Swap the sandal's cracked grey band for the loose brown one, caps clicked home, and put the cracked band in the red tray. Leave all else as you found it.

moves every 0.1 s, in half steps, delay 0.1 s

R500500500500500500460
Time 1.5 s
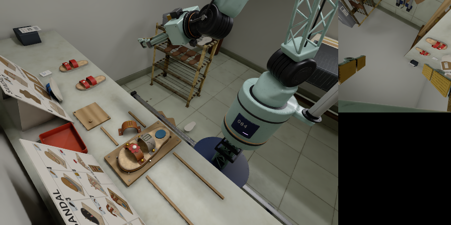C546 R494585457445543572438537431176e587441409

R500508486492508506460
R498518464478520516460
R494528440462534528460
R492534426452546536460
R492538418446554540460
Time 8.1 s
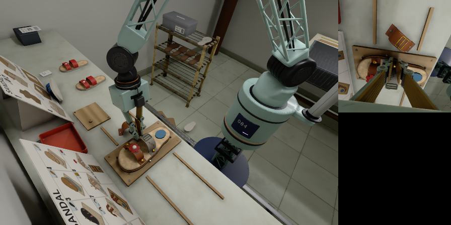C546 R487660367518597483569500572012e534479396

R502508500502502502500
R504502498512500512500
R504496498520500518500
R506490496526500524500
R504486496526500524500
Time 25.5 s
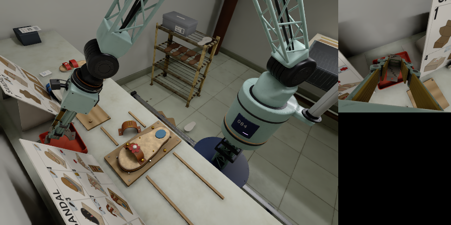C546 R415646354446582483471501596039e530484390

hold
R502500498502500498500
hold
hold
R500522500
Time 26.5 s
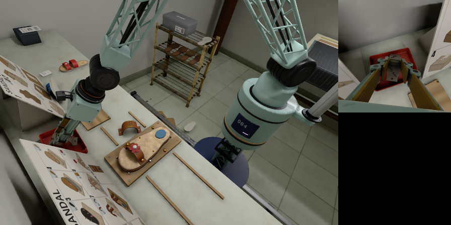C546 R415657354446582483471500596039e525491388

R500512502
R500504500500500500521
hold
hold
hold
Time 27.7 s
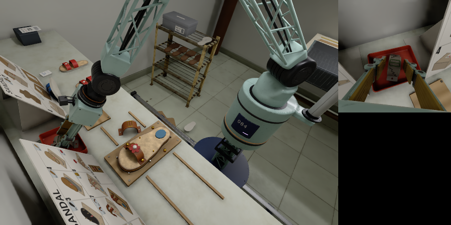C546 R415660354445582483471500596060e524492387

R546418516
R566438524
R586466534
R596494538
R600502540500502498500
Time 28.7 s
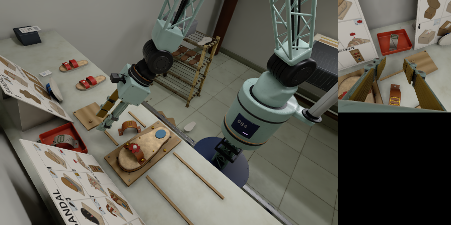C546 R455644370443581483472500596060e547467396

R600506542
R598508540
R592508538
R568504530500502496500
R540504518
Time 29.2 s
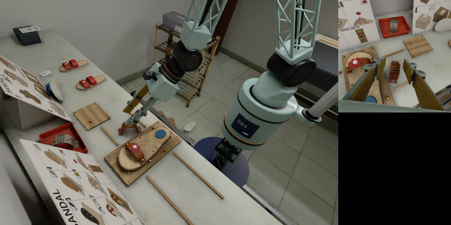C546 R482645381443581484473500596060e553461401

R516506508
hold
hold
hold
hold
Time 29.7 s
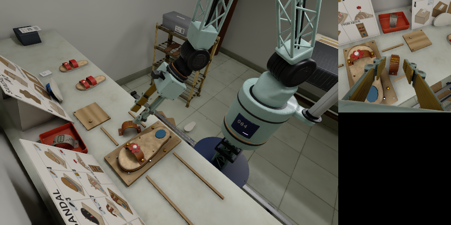C546 R485645383444582484473500596060e554460401

R490526498
R480550498
R472566496
R476558496
R478548494
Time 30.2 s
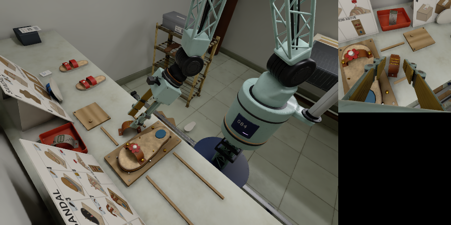C546 R481655382445582484473500596060e542470399

R480542494
R490524498
hold
hold
R500498500500502500460
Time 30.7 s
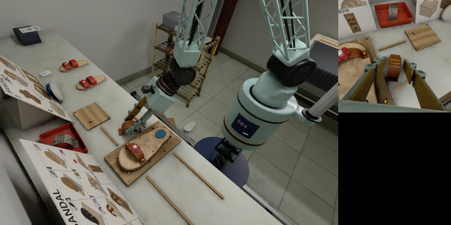C546 R478662381445582484473500596060e537475397

R500502500502502500460
R500500500502500500460
R500500500500500500460
R500500500500500500460
R500500498500500500490
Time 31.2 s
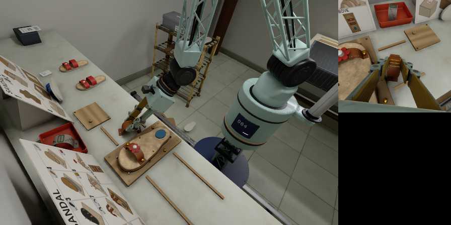C546 R478662381445582485474500597040e537475397

R500500498500500500490
R500500500500500500490
hold
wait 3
R500474500500512500500
R500448500500524500500
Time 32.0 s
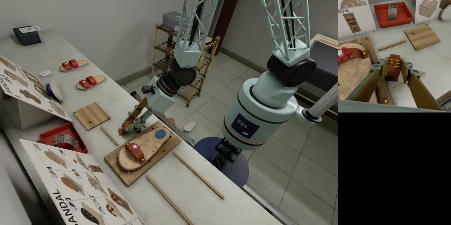C546 R478662381445582485474500597039e537475397

R504430496500532500500
R506430492502536500500
R510438486502536500500
R518446480504534500500
R522460474504532500500
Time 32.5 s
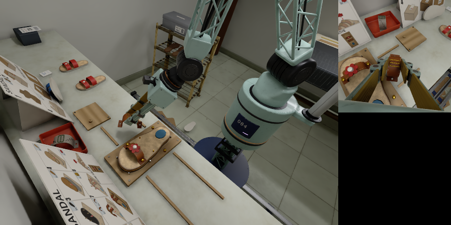C546 R479647380443582498499501600039e554463391

R526468468502530500500
R530472464502530500500
R532478460502528500500
R538482454502530500500
R540486450500532500500
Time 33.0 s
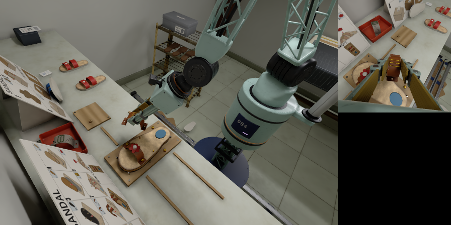C546 R485638372444582514525500597039e567458379

R544488446500534498500
R546494446502536498500
R540512452502538498500
R532536462502542498500
R518548478500536498500
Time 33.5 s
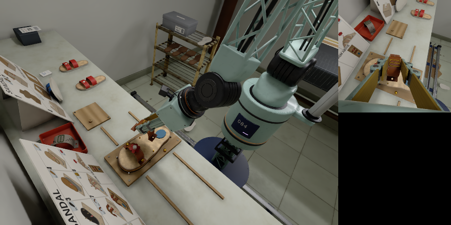C546 R496636359451582530553500585039e574459364

R508546490500526498500
R502530500498514500500
hold
hold
hold
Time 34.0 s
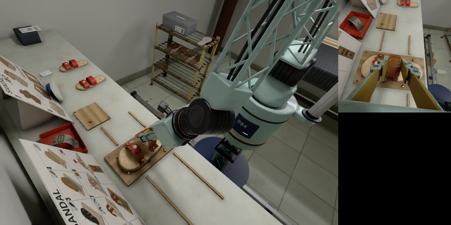C546 R499645356459582540570500572039e569467354

hold
R500514500
R498528500
R498534500
R500524502
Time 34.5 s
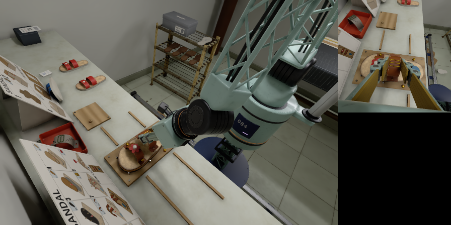C546 R499648356459582540569500572039e567469353

R502518500
R500518500
R500512500
hold
hold
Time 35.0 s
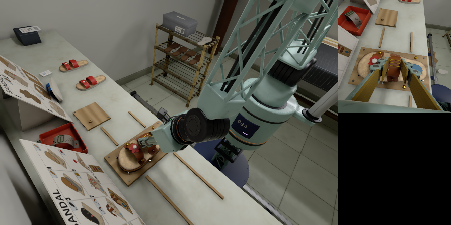C546 R499653357459582540569500572039e565473350

R500502500498500498511
hold
hold
R500500500500500500500
R500494498
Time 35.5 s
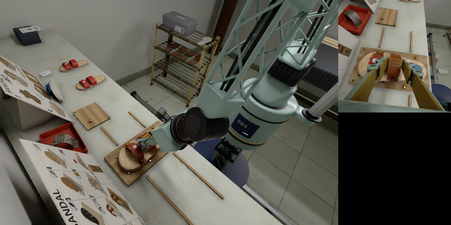C546 R499653357459582539569500572050e564473351

R504472494
R508446492500500500480
R512426498496496502500
R510428506492494506500
R506454516484490508500
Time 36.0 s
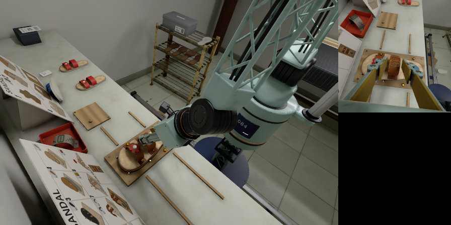C546 R500643355458582538568501573050e571466355

R502480518478488508500
R500500522472490506500
R500502526470494502500
R502504528470498496500
R500504528470500492500
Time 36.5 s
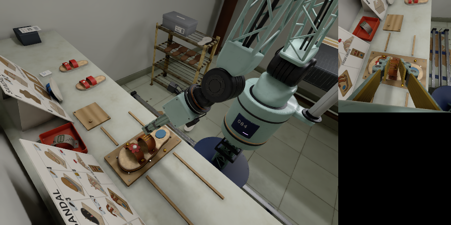C546 R501637360451585518562520576030e576455370

R502504528472500490500
R500504528474502488500
R500506528476502484500
R500506536478502478500
R500508546480502472500
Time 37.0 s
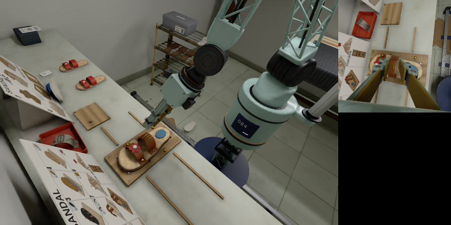C546 R501639367458591498565531569030e573451387

R500506552482502468500
R498506550484500466500
R500508546492498468500
R500508536502496474500
R500510526510494478500
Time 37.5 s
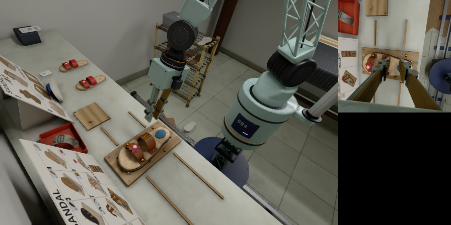C546 R501640379483597485573522565030e566452404

R500510522518492482500
R498512522524490484500
R498522518520492488500
R498534516512496494500
R498532510
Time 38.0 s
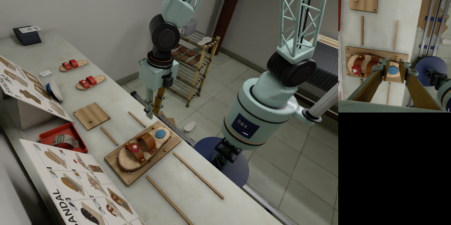C546 R502643386500600498570502572030e559457402

R500516502
hold
hold
hold
R500518500
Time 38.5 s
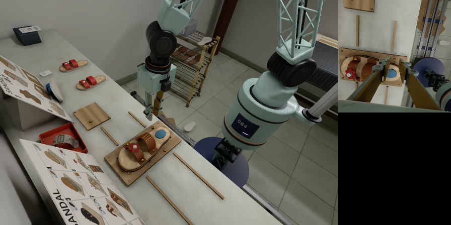C546 R501647387500600500569500572030e556459401

R500540500
R500560500
R500564500
R500556500
R500544500
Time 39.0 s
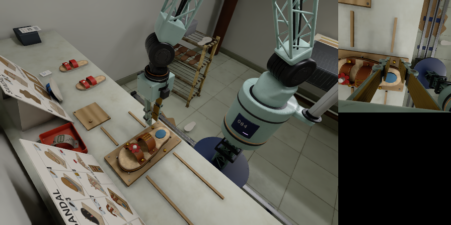C546 R501658387501600500569500572030e548466399

R500532502
R500524500
R500514500
hold
hold
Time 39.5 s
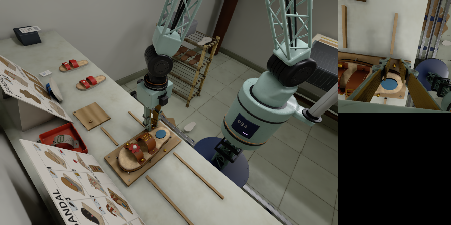C546 R501666387500600500569500572030e542471398

R500500500
R500500500500500500470
hold
hold
hold
hold
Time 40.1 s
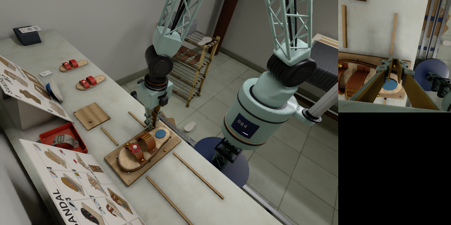C546 R501666387500600500569500572012e542471398

hold
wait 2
R500478500
R500454498
R494428490
R484424478
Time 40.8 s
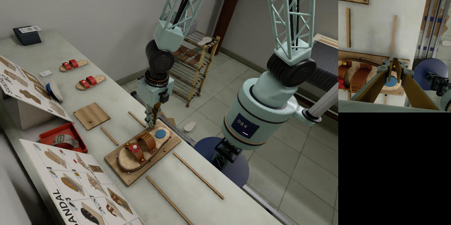C546 R501660387500600500569501572012e545468398

R472444460
R460472444
R450494432
R452498432
R462500446
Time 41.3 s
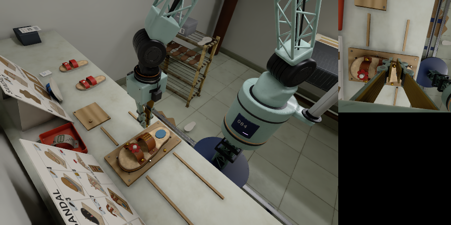C546 R492650374501600501569499572012e551464394

R472502462
R486502480
hold
hold
R500498500
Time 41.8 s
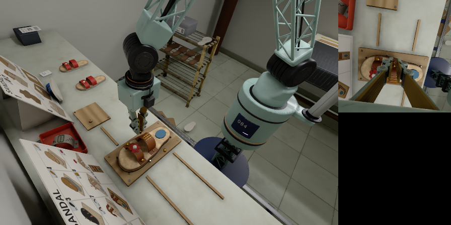C546 R488650367500600500569500572012e549467389

hold
hold
R500520500
R500538500
R500544500
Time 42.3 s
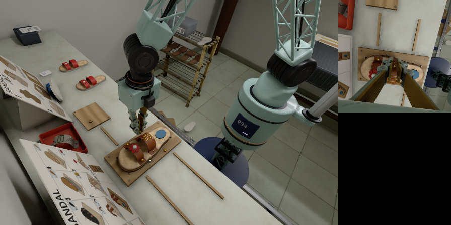C546 R488652367500600500569500572012e548467389

R502530500
R502520500
R500520500
R500516500
R500514500
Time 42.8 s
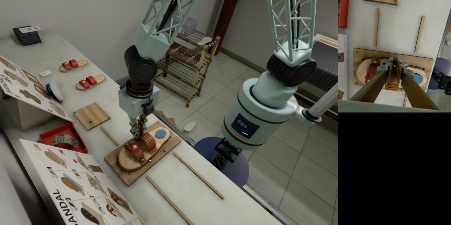C546 R488659367500600500569500572012e543472387

R500512500
hold
hold
R500506500
R500500500
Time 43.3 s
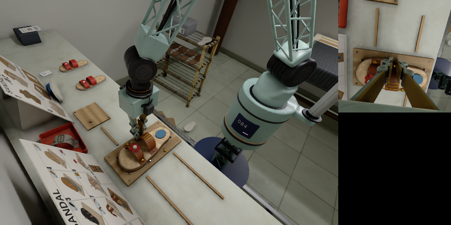C546 R488659367500600500569500572012e543473387

R500496500
R500492500
hold
hold
hold
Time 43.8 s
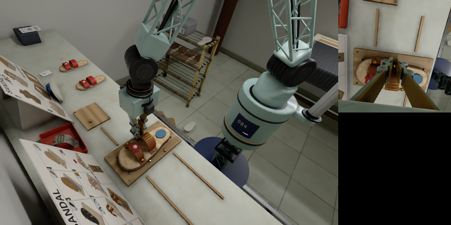C546 R488659367500600500569500572012e544472387

R500502500
R500506500
hold
R500502500500500500518
hold
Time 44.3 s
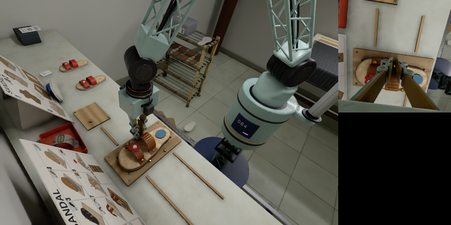C546 R488659367500600500570500572012e543473387

hold
hold
hold
hold
R500496500
R498474500
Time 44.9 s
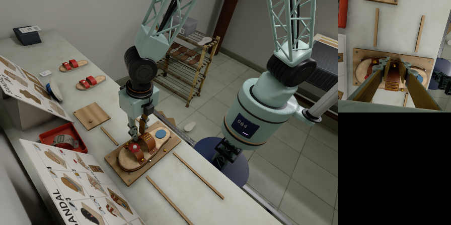C546 R488659367500600500569500572030e543472387

R500448500
R512424496
R530420488
R560446474
R584478462
